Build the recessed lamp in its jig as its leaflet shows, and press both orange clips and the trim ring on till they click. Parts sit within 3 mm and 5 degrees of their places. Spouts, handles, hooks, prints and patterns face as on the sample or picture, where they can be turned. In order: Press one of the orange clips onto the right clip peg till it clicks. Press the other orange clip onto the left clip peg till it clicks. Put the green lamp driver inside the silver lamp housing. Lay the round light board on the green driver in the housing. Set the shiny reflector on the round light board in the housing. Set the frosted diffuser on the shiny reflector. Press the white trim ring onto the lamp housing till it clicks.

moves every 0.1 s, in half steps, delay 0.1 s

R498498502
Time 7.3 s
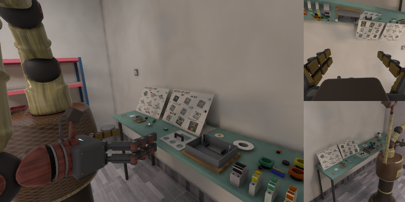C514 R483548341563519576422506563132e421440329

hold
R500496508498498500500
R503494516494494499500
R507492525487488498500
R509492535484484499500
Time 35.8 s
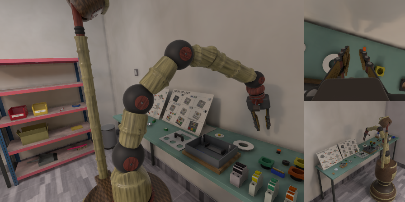C514 R648591426529595510576484437029e531496392

R563552449489518537500
R549560460491516534500
R528556474493512528500
R512544487494508520500
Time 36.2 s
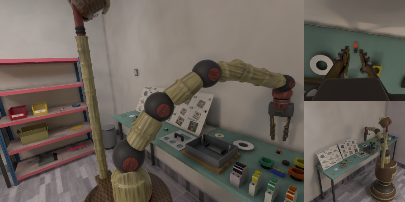C514 R659604417504600502570498429029e554516394

R500522498496504509500
R496504501498502502500
R496496501
hold
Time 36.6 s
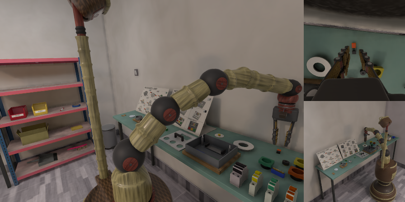C514 R659606417500600500569500428029e558521394

hold
hold
R496496503
R495496503
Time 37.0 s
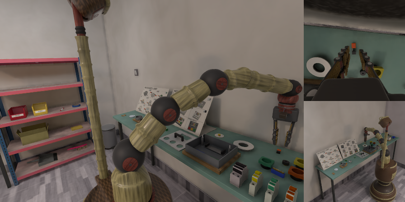C514 R660607417500600500569500428029e558521394

hold
hold
hold
R494514499
R493530497500502500500
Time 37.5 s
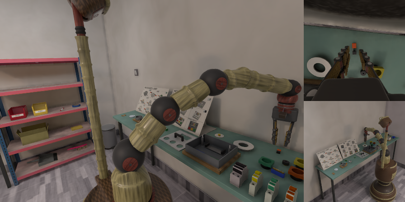C514 R659608417500600500569500428029e558521394

R493538497
R498530498
R496524499
R496520499500500498477
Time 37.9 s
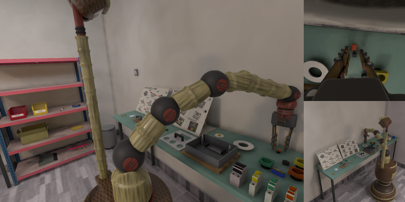C514 R659615417500600500568501427029e558523394

R496512501
R496504501500500500500
hold
hold
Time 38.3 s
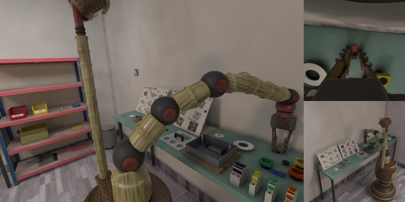C514 R659618417500600500568500427016e559523395

hold
hold
hold
hold
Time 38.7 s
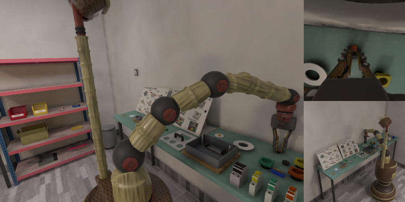C514 R659618417500600500568500427015e559523395

R496494499
hold
hold
hold
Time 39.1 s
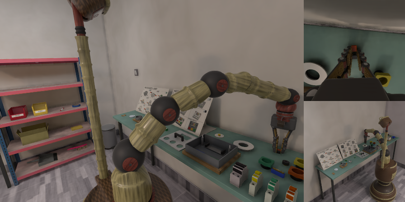C514 R659617416500600500568500427014e558523394

R498480500502498498500
R496460503501498494500
R487432509504492481500
R473418520506486468500
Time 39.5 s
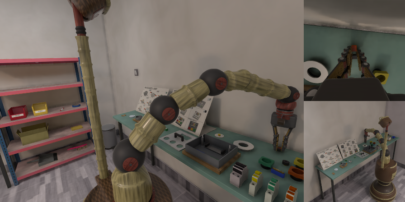C514 R658611417505600502570498429014e554517394

R451414532510482457500
R435424543510482455500
R425438552511482455500
R422450558510482457500
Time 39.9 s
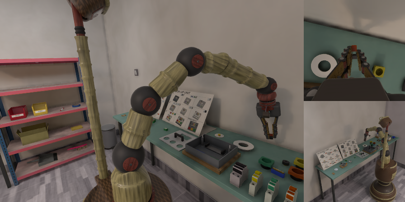C514 R647596425535593511575479437014e527495391

R418460559510480459500
R414464562509480464500
R410470563508480476500
R410474563506482487500
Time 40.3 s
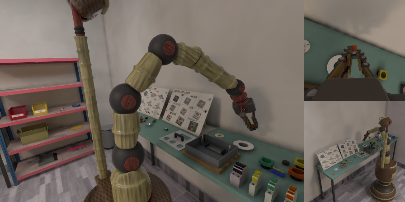C514 R630589438555580522575463445014e504486389

R412480562503482493500
R410484561500480498500
R408484561498480502500
R408486563498480502500
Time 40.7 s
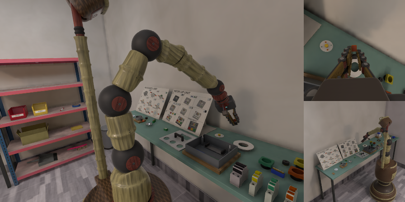C514 R611586451555578529580460456014e492482387

R410488563498480502500
R410490563497480505500
R408490563497480505500
R408492563499480504500
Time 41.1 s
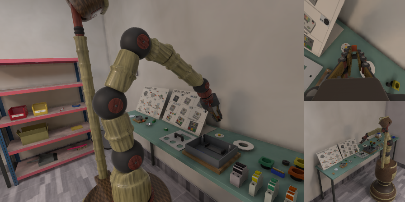C514 R593584464550580534586461468014e484481385

R412496560499480504500
R419494555499480504500
R437496543499484504500
R455496529501490504500
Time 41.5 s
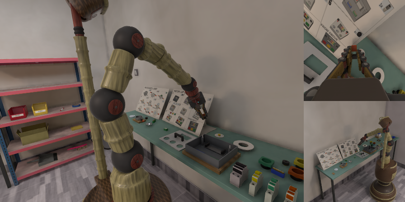C514 R577584475544581539590462479014e479480384

R476496515500494502500
hold
hold
hold
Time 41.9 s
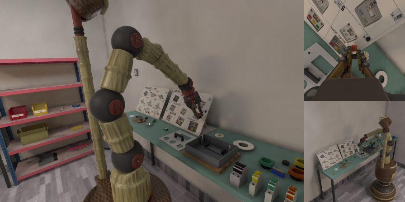C514 R574584477542581541591462481014e478480384

hold
hold
R503498495
hold
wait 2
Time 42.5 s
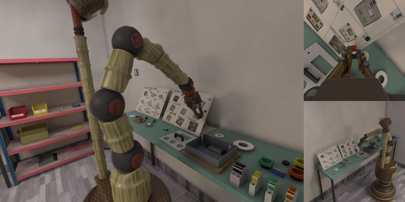C514 R574584477542581541591462481014e479480384

B500501500
B500507500
B500518500
B500532500
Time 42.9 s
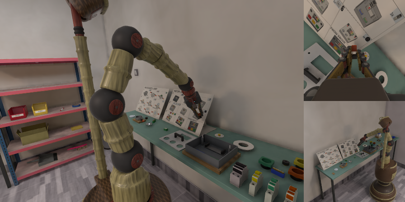C514 R573584479542581541591463481014e477480386

B501544500
B501554500
B501560500
B500563499
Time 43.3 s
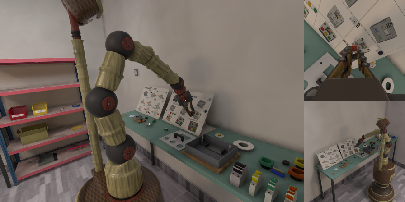C514 R561584496542581541591462481014e465480403

B500563499
B500559500
B501552500
B501542500
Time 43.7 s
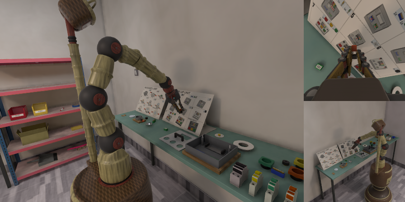C514 R546584516542581540591462481014e451480422

B500530500
B500516500
hold
hold
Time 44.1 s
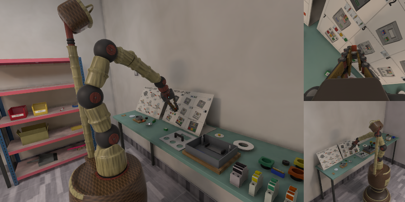C514 R542584522542581540591462481014e446480429

hold
hold
R494496501
R485490507500496500500
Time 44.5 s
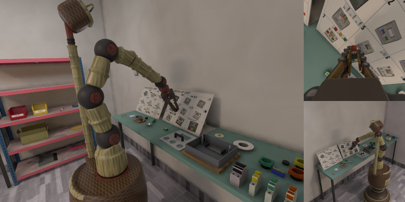C514 R542584522542581540591462481014e446480429

R471484518500492500500
R446480535500488500500
R426484549500484500500
R412488558502482502500
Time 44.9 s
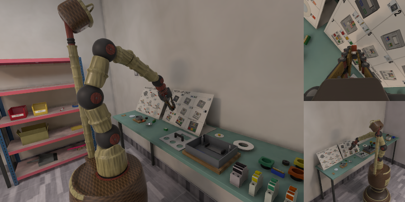C514 R532581529539581543592462488014e444479428

R406492561502480502500
R406494561500478502500
R405496564500478502500
R405496564501478504500
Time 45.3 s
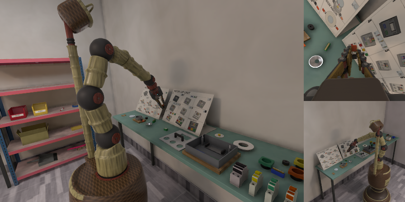C514 R516580540534581547592462499014e442479428

R405496564503478504500
R404496562503478504500
R404498562500480502500
R404502562496480503500
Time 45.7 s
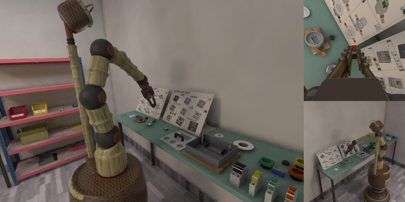C514 R495580555525581552592463514014e442479431

R405506564493478505500
R405510564484478509500
R406516561474478511500
R408524559463480511500
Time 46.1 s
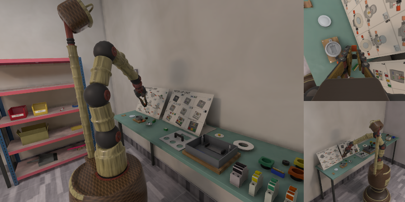C514 R476583569514588545590470531014e443481444

R409534557460480512500
R416548551457480510500
R425562543457480509500
R447568531463482507500
